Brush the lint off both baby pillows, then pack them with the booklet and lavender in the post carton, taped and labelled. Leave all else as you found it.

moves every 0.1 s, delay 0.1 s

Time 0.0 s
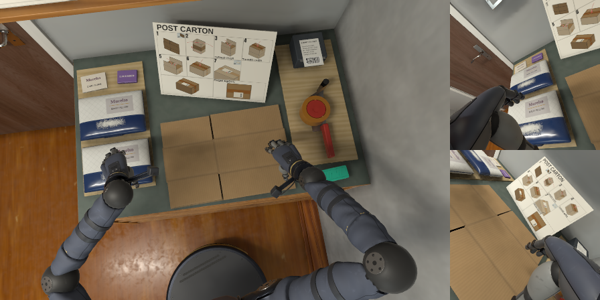C577 R545771303500600500452500588096t515488623i521606624m504606625r487607622l472604602e581667231 L424757295500600500548500412096t515512623i521394624m504394625r487393622l472396602e388739214

hold
B503500506
B511500520
R498500501 L498501500 B522501537
B530501552
R495501503 B534502558
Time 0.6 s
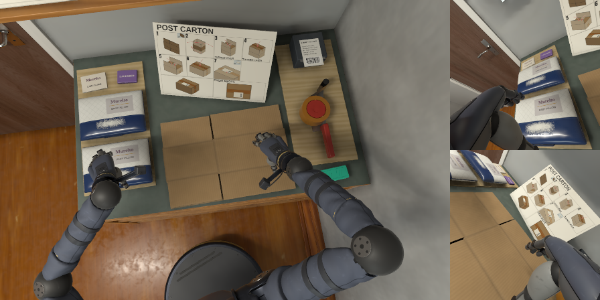C577 R531771311499600500446499584096t515488623i521606624m504606625r487607622l472604602e574667240 L411757294500600500554500416096t515512623i521394624m504394625r487393622l472396602e383739212

L497501500 B533502559
B529501551
L502498498 B521501536
B511500518
R504500499 L504498500 B506500498
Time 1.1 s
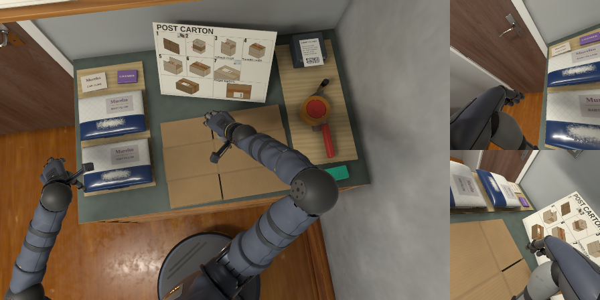C577 R493772329500600500431501573096t515488623i521606624m504606625r487607622l472604602e547667268 L378758289501600500569499427096t515512623i521394624m504394625r487393622l472396602e365739203

B509500479
B516500461
R500501502 L500502503 B522499447
L499503504 B526499438
R501501501 L501501502 B528499437
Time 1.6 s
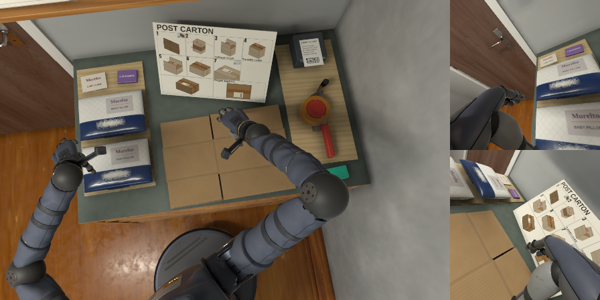C577 R508771332500600500441500581096t515488623i521606624m504606625r487607622l472604602e552667266 L389757308500600500559500419096t515512623i521394624m504394625r487393622l472396602e364739219

R502500499 B527499440
B522499447
B516499462
R499499499 B509500481
L498499498
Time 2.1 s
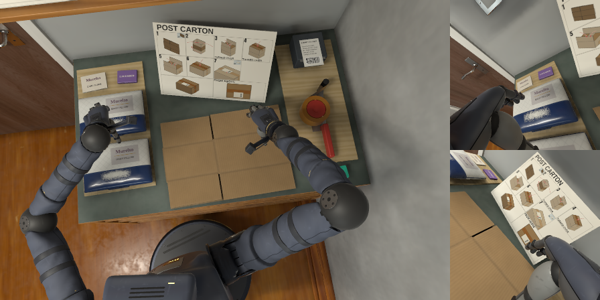C577 R530772334500600500457500590096t515488623i521606624m504606625r487607622l472604602e561667260 L408758332500600500543500410096t515512623i521394624m504394625r487393622l472396602e368739253

R498498499 L497499497
hold
R500500500
hold
hold
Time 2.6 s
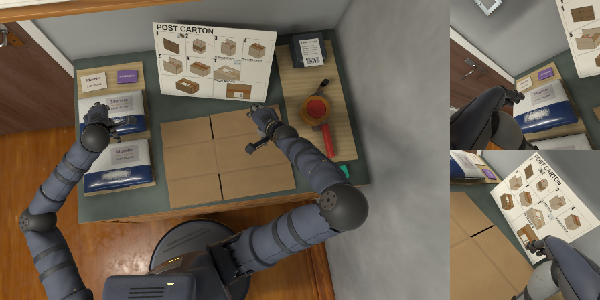C577 R529771334500600500457500590096t515488623i521606624m504606625r487607622l472604602e561667260 L407757332500600500543500410096t515512623i521394624m504394625r487393622l472396602e367739254

hold
hold
hold
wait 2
R500499500
R500494500e500495500 L500495500e500495500
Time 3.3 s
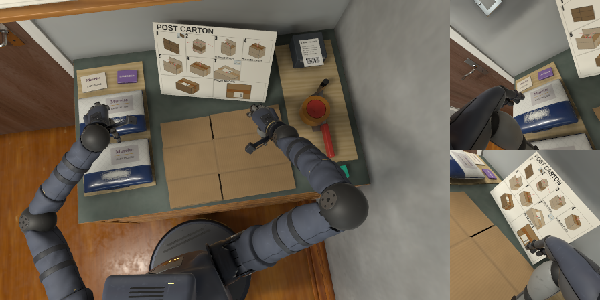C577 R529772334500600500457500590096t515488623i521606624m504606625r487607622l472604602e561667260 L407757332500600500543500410096t515512623i521394624m504394625r487393622l472396602e367739254

R500486500e500486500 L500486500e500486500
R500479500e500480500 L500478499e500479500
R500476499e500478499 L500476499e500478500
R500476499e500478499 L500476500e500478500
R500481500e500479502 L500480500e500479500
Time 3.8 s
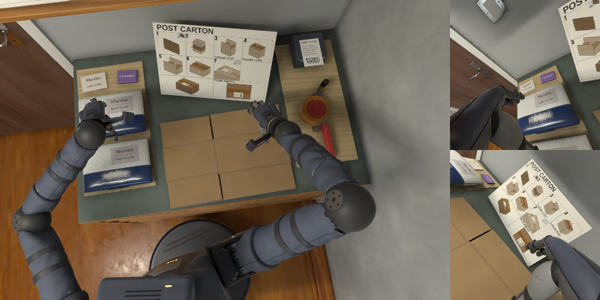C577 R529762334500600500457500590096t515488623i521606624m504606625r487607622l472604602e561659260 L407748332500600500543500410096t515512623i521394624m504394625r487393622l472396602e367731254

R500489500e500486503 L499488500e499486499
L499497500
hold
hold
hold
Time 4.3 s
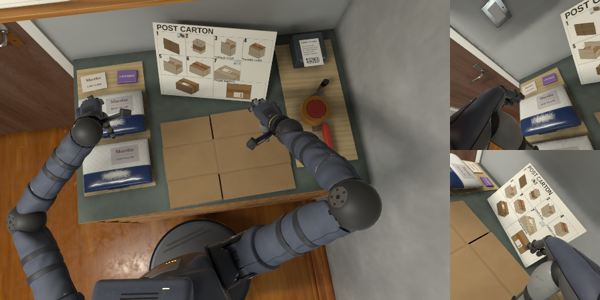C577 R529758334500600500457500590096t515488623i521606624m504606625r487607622l472604602e561653260 L407744332500600500543500410096t515512623i521394624m504394625r487393622l472396602e367725254

hold
hold
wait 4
R499499500
R497500501501499500500
R494500503501498501500
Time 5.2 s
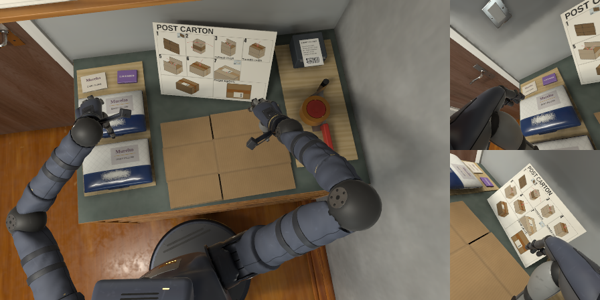C577 R529758334500600500457500590096t515488623i521606624m504606625r487607622l472604602e561653260 L407743332500600500543500410096t515512623i521394624m504394625r487393622l472396602e367725254

R490500505502497502500
R485500507504495503500
R481500508505494504500
R478500510505493504500
R476499511507493505500
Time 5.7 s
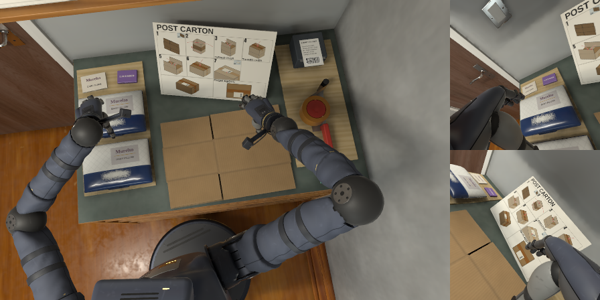C577 R521758338495600506450492586096t515488623i521606624m504606625r487607622l472604602e564657263 L407743332500600500543500410096t515512623i521394624m504394625r487393622l472396602e367725254

R473497513508493506500
R472495514509493506500
R472493515510493506500e514522512
R472491516511494506500e517527511
R473490516512495506500e517530511
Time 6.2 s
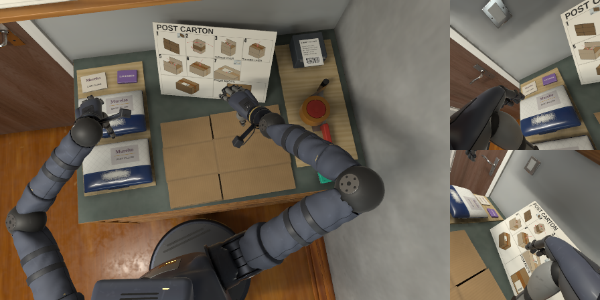C577 R506755346483596521441473576096t515488623i521606624m504606625r487607622l472604602e569666269 L407743332500600500543500410096t515512623i521394624m504394625r487393622l472396602e367725254

R476488517513497506500e516532510
R480485518513499505500e516535508
R484484518512500505500e516538507
R489484518511501504500e516540506
R496485518510503503500e515542504
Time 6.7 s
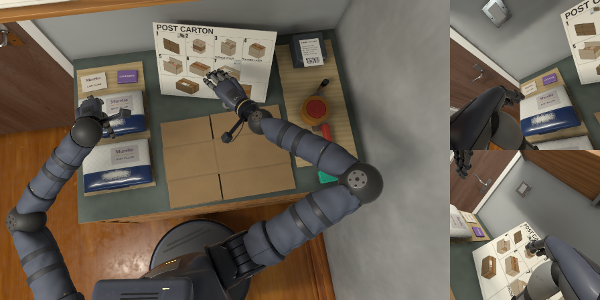C577 R494747356473587541442452565096t515488623i521606624m504606625r487607622l472604602e577683274 L407743332500600500543500410096t515512623i521394624m504394625r487393622l472396602e367725254

R503486518509505502500e514544501
R509487517508506501500e513545498
R515490514506506500500e511544495
R521493511503506499500e510545493
R526496509501506499500e509546491
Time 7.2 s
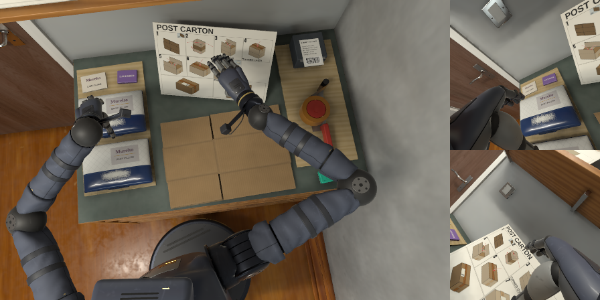C577 R498740366476580554449442564096t515488623i521606624m504606625r487607622l472604602e584706274 L407744332500600500543500410096t515512623i521394624m504394625r487393622l472396602e367725254

R530500506500505498500e507546486
R533503502499503497500e505543484
R536505499499502497500e503541481
R539509495498501497500e501541478
R544511491497502497500e499541475
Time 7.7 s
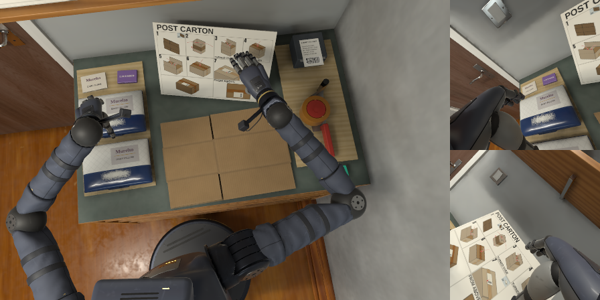C577 R517742368483582555452445568096t515488623i521606624m504606625r487607622l472604602e588730267 L407743332500600500543500410096t515512623i521394624m504394625r487393622l472396602e367725254

R556516486494505497500e498540471
R568520481491508497500e496537468
R572524473488509497500e495533466
R570527465487509498500e493529465
R566528459487507499500e492526464
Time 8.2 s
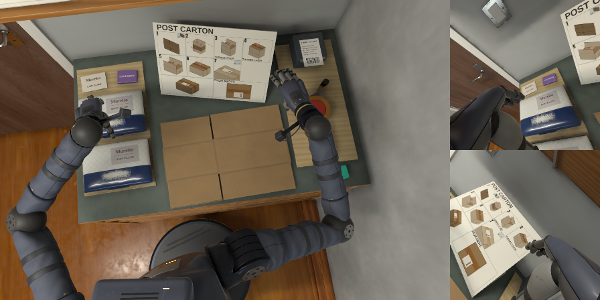C577 R551753356492590543459458581096t515488623i521606624m504606625r487607622l472604602e586752250 L407743332500600500543500410096t515512623i521394624m504394625r487393622l472396602e367725254

R561528453488506499500e491522465
R555527449488505499500e490519466
R548524447489504499500e490515468
R542519448489504499500e492509471
R538514451489504499500e496503475
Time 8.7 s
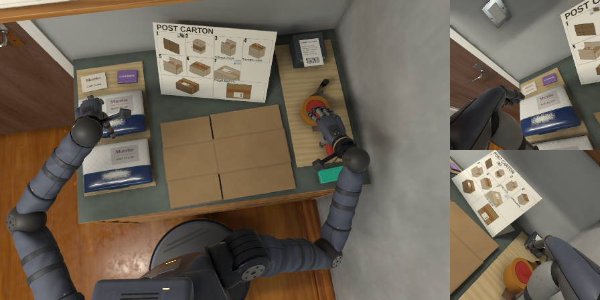C577 R581767328495597524467476591096t515488623i521606624m504606625r487607622l472604602e580764230 L407743332500600500543500410096t515512623i521394624m504394625r487393622l472396602e367725254

R534509455489505499500e499498479 L500500500
R529505460489505498500e501495482
R524502465490505497500e502494486
R520500471492504498500e502494489
R515499476493503499500e502495491
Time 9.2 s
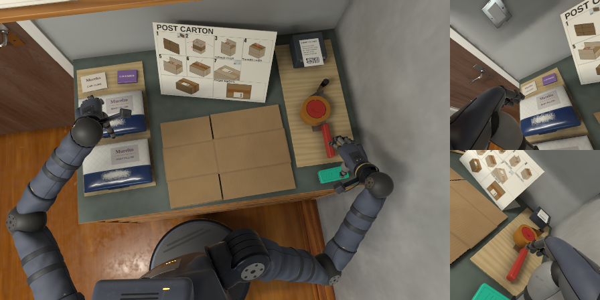C577 R598771305499600507475493597096t515488623i521606624m504606625r487607622l472604602e579764218 L407743332500600500543500410096t515512623i521394624m504394625r487393622l472396602e367725254

R511499482495503499500
R507500489497502499500
R503500495498501499500
hold
hold
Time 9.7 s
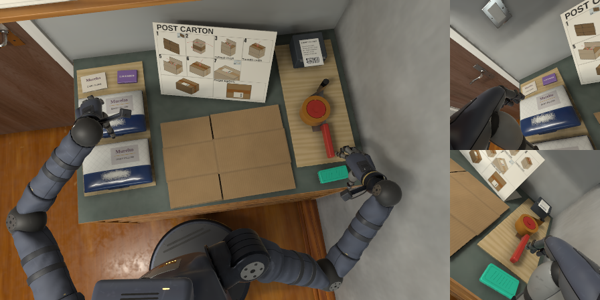C577 R602771297500600500478500598096t515488623i521606624m504606625r487607622l472604602e579763215 L407743332500600500543500410096t515512623i521394624m504394625r487393622l472396602e367725254

hold
R500499500
hold
hold
R500505500t500501501i500499501m500498500r500498500l500499501 L489508500505506500500t500499500i500501500m500502500r500502500l500501501
R500510500t500510501i500490501m500490500r500490500l500493504 L478517500511512501500t500490501i500510501m500510500r500510500l500507504
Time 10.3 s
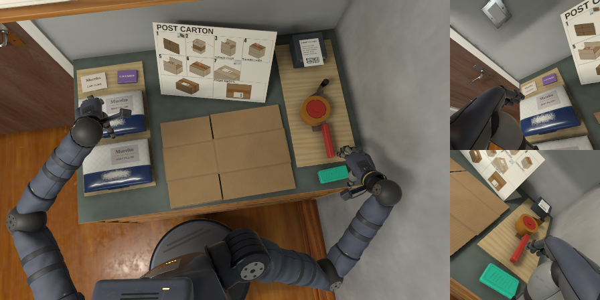C577 R602771298500600500478500598096t515488623i521606624m504606625r487607622l472604602e579762215 L407743332500600500543500410096t515512623i521394624m504394625r487393622l472396602e367725254

R498511499t500511501i500487501m500488500r500488500l500492504 L473520499513514501500t500489501i500513501m500512500r500512500l500508504
R498510499t500513501i500488500m500488500r500488500l501492504 L473519499513514500500t500485501i500514501m500512500r500512500l501508504
R500511500t500506500i500495500m500495500r500495500l501493503 L475520500513514500500t500487500i500512500m500512500r500512500l501509504
R501512500t500505500i500497500m500495500r500496500l500499501 L476520501513514501500t500488500i500511500m500512500r500512500l500508503
R501512500t500506500i500496500m500498500l500497501 L475520501513514501500t500499500i500499500m500503500r500506500l500507502
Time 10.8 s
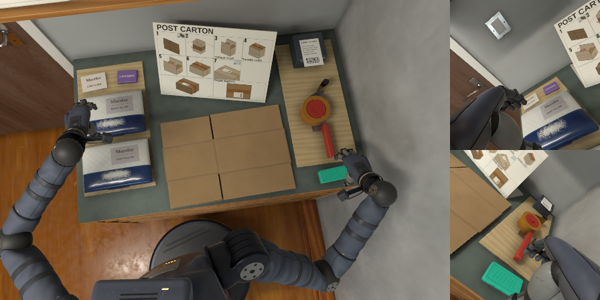C577 R602777298500600500478500598075t515502624i521591625m504593625r488593622l472595607e577765214 L394753333502598522519521404070t515496625i521411626m504409625r488409622l472406607e352738237

R500511500t500501500i500499500m500498500r500498500 L474520500513514500500t500490500i500503500m500502500r500506500l500508501
R499511500m500499500 L473520500513514500500t500497500i500504500m500503500r500503500l500503500
R500511500 L474521501512514500500i500504500m500505500r500503500l500503500e486506470
R500511500 L475521501512514500500t500499500m500501500e487499474
R500511500 L476519501513513500500t500487498i500506499m500503499
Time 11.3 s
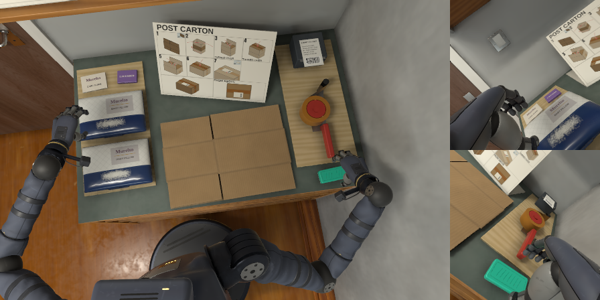C577 R602783298500600500478500598071t515504624i521590625m504590625r488591622l473589609e575767213 L381764334509590543494544410054t515487624i521419626m504417625r488418622l472416609e343745219

R500508500 L481515501510510500500t499500500i500501500m500501500
R500505500 L487510501507507500500t500494500i500505500m500504500
R500505500 L490507501505506500500t500507500i500498500m500501500
R500505500 L489507501505505500500t500504500
R500504500 L489507501505504500500m500499500e501506496
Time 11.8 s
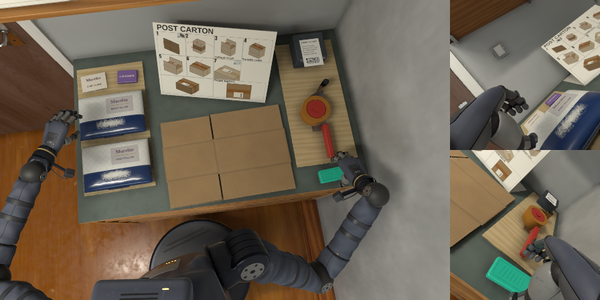C577 R602787298500600500478500598071t515504624i521590625m504590625r488591622l473589609e573768212 L372771335517582555478558421045t515482624i521422626m504421625r488419622l473417610e338741213

L493505500503503500500e503510498
L498501500e502506499
Le501503500
Le500500500
hold
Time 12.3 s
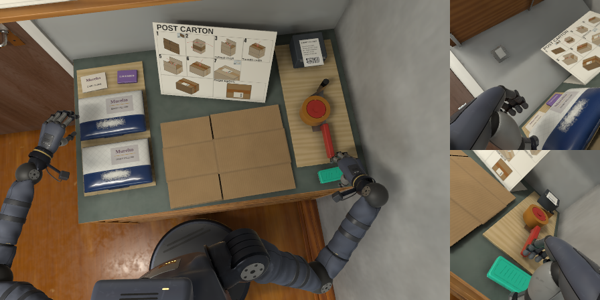C577 R602788298500600500478500598071t515504624i521590625m504590625r488591622l473589609e573769212 L369773335520579558475561425051t515486624i521420625m504420625r488419622l473417610e339743212

R500500500
hold
hold
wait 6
R500515498
R501529498
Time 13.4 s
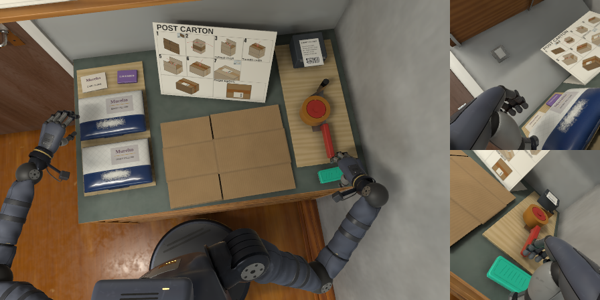C577 R602788298500600500478500598071t515504624i521590625m504590625r488591622l473589609e573769212 L369773335520579558475561425051t515486624i521420625m504420625r488419622l473417610e339743212

R501532498
R500526499 L500500500
R499516500
hold
R500500500
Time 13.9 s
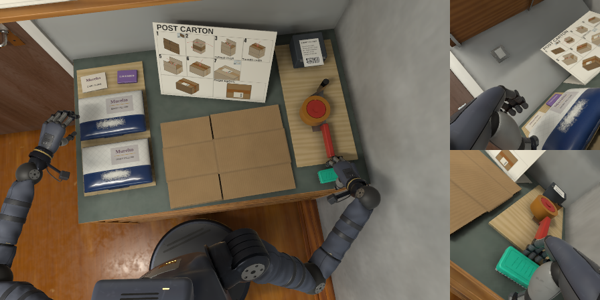C577 R602802297500600500478500598071t515504624i521590625m504589625r488591622l473589609e569773211 L369773335520579558475561425051t515486624i521420625m504420625r488419622l473417610e339743212

Rt500504500i500496500m500496500r500496500l499498500
Rt500512500i500488500m500488500r500488500l499490500
Rt500512500i500488500m500488500r500488500
Rt500511500i500488500m500488500r500488500
Rt500510500i500488500m500488500r500488500l500493499
